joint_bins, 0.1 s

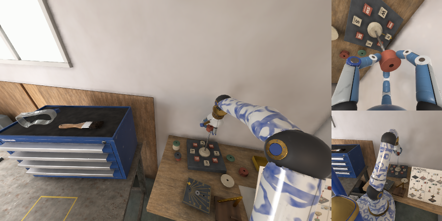R joints 22 28 35 83 -23 54 10, 643 21 281, 36 0 -93, 92 12 36, 42, tips 0 -22 145, 29 15 146, -28 15 146. Torso joints 575. Base. Camera 27 172 772, 82 19 -53, 23 -97 0

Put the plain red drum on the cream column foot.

129 131 128 133 124 122 131 49 128 128 128 128 128 128 128 128 128 128 128 128 128
